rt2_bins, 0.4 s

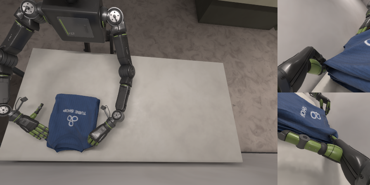R 632 -245 804, 15 22 -96, 53 81 27, 96, tips 122 2 32, 27 144 97, 3 154 101, -18 145 97, -40 121 88. L 721 83 891, 48 -52 -71, -48 52 -71, 1, tips 15 -34 125, 21 -50 126, 4 -49 127, -12 -47 121, -28 -49 109. Base. Camera 689 292 1740, -31 10 -95, 1 100 10

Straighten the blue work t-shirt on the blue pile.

0 128 128 128 128 128 128 0 128 128 128 128 128 128 128 128 128 128 128 128 128 128 128 128 128 119 135 135 128 255 128 128 128 128 128 128 128 128 128 128 128 128 128 128 128 128 128 128
